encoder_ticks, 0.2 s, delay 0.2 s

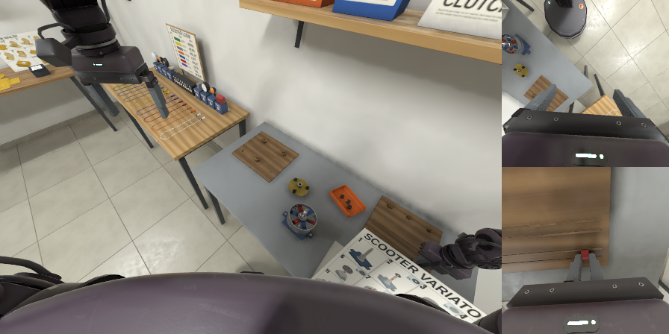R joints 69 89 -121 76 -39 10 -56, 256 -626 38, 0 -1 -100, -67 -74 1, 14. L joints -18 146 34 99 -83 52 129, 450 279 530, 0 0 -100, 0 100 0, 110. Torso joints 903. Base. Camera 129 2 756, 61 3 -79, 6 -100 0
2836,3062,669,2912,1605,2165,1412,14,1847,3712,2439,3175,1107,2641,3520,110,903,0,0,2048

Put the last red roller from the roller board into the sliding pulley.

2867,3089,711,2960,1536,2129,1390,11,1846,3711,2438,3174,1107,2641,3519,110,903,0,0,2048
